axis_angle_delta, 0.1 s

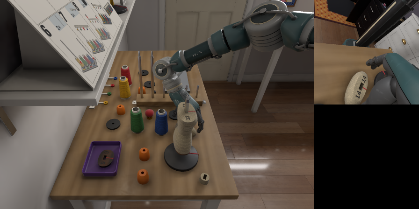R 457 -424 54, 1 4 -100, -85 52 1, 96, tips 15 -12 123, 24 106 124, 6 106 125, -10 40 66, -22 39 60. Base. Camera 475 139 591, 13 -76 -63, -99 -16 -1

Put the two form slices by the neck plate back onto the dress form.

position: 0.0 0.0 -0.2; rotation: -0.01 -0.86 0.50 0.2; thumb: 0.0 0.0 0.0; index: 0.0 0.0 0.0; middle: 0.0 0.0 0.0; ring: 0.0 0.0 0.0; little: 0.0 0.0 0.0
base: 0.0 0.0 0.0
